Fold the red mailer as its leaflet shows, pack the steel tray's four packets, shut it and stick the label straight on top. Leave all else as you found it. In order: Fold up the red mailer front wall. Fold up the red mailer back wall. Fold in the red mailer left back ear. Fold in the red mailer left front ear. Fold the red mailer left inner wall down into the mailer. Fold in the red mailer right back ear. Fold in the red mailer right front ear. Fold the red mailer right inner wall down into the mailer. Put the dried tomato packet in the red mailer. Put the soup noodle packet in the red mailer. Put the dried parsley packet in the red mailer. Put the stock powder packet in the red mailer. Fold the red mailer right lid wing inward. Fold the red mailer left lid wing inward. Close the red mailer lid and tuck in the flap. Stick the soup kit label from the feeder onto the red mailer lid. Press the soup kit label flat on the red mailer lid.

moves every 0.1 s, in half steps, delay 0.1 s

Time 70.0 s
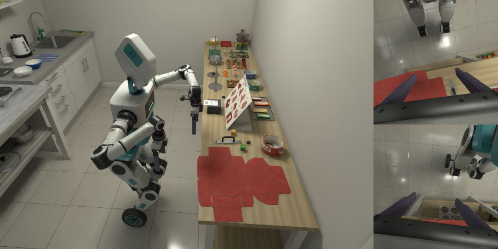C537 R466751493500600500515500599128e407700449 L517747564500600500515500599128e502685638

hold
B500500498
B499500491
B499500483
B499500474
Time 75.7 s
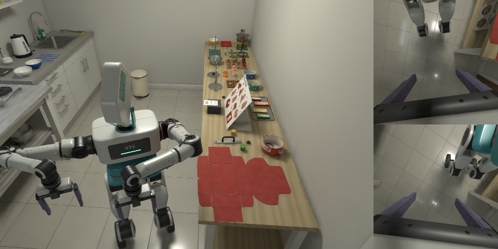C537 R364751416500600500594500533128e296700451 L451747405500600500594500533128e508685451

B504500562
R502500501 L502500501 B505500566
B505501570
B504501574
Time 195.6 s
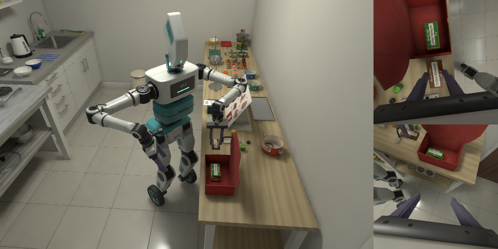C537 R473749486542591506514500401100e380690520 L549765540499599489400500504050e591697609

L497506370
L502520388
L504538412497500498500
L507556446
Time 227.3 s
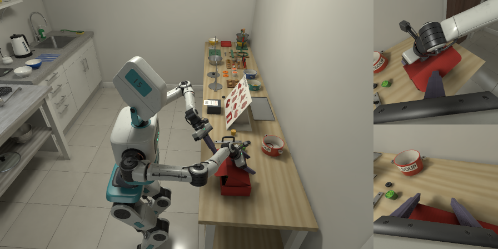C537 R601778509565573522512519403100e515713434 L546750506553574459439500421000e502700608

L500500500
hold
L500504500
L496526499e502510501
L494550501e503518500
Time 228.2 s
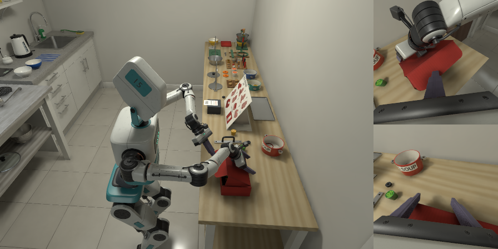C537 R601778509565573522512519403100e515713434 L546761506553574459438500421000e503705608

L530520499
L530514499
L530508499
R499504502501500498500 L530506499
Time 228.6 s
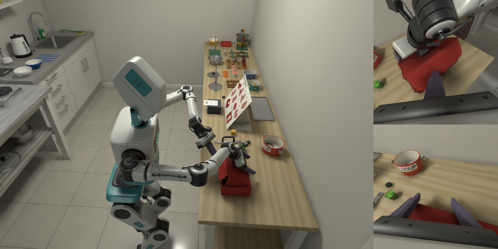C537 R601778509565573522512519403100e515713434 L551765505552575459438499421000e504708607

R499504502501500496500 L530504499
R500502500500500493500 L527506500
R500502500501500488500 L517508500
R500502500500500483500 L509512501
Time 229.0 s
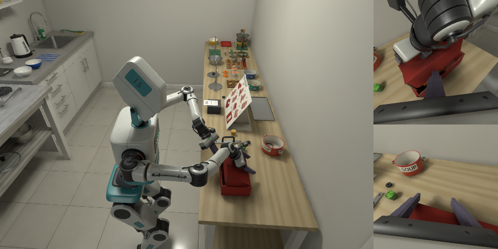C537 R602778509566572522512519403100e515713434 L556767505552575459438499421000e505709606

R501502498500500480500 L502514501
R501500498499500477500 L497514500
R501500498499502474500 L492512501e499504502
R500500500501500474500e497520490 L489506502e496502502
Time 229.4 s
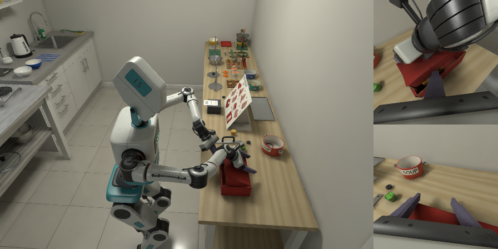C537 R602776509574564522515516402100e515714432 L555770505552575459438500421000e505711606

R499504502501500481500 L494498501e499498502
hold
hold
R498510499
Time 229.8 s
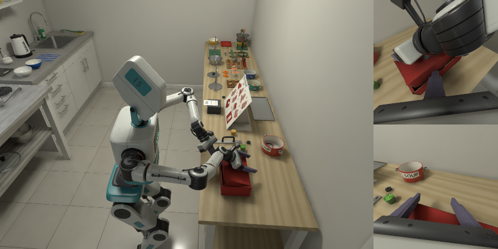C537 R603775509580556521517514402100e515715431 L553772505552575459438500421000e505711606

hold
hold
R498506499503502490500 L490474542505502494500
R498502496501502488500 L475456586510504490538
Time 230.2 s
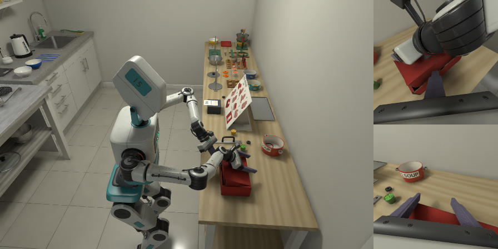C537 R603775509580555522517514402100e515716431 L553772506552575459438500422000e503710609

R486484482496506505500 L476456608522506484500
R472466467493510527500 L483466609532510479500e434468564
R454458462493512537500 L491470612539514476500e433470553
R433464469492510539500 L493472616544514477500e430482553
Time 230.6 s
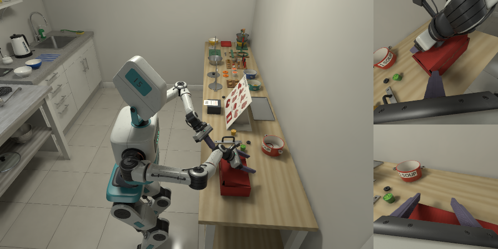C537 R598771504575564515510512401100e514708428 L549763529560574469435523428003e488704624

R415470474489510536500 L495474617548514478500e431486544
R402476476487510535500 L496474615550514479500
R399482476487510535500e493458500 L496474615550512482500
R405486478488510533500 L498474616551512485500
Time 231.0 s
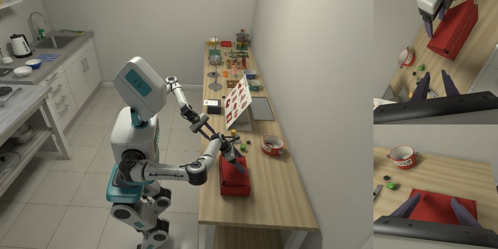C537 R582765499558581506501507400100e513701426 L548758551569571485434552446038e476703632

R424510485491506530500 L498474616551512487500
R450536491494504525500 L496476615550510489500
R474552496496502522500 L494480614541510490500
R487558498499502522500 L487488614532510493500
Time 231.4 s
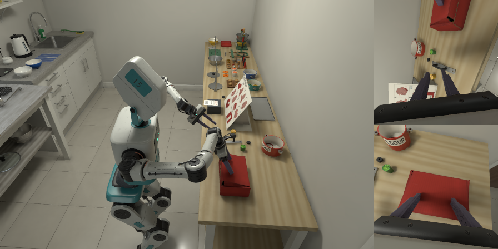C537 R565768496538592498495500400100e513699427 L547752580577564506438576479038e453709640

R496538499 L481496615520508497500
R501508496 L478502612510508500500e377560493
R504476474500500503500 L477508614504508501500e385556481
R512446442499500504460 L475510613500508500500e398544474
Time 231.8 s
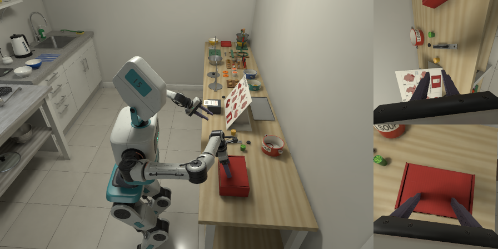C537 R564773496532595498495500400100e513701428 L544751602578562509439579492038e432719641

R522440418500500503460 L473508613500508500500e417532472
R526460405501500506460 L474506615502508501500e438522477
R532478395501500508500 L474510615502508501500e457514481
R533486389500500510460 L475508613503510500500e471510486
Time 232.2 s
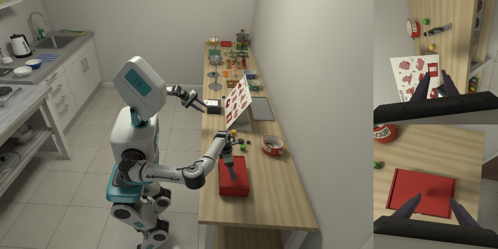C537 R568763479528596499495500400084e509697417 L539753627578562504438578496038e413726636

R532488387499500509467 L474508615503510500500e486510492
R529490395499500509500 L474510615502508501500e501510498
R518494437 L475510613500508500500e510508503
R505498479 L475510613500508500500e524508508
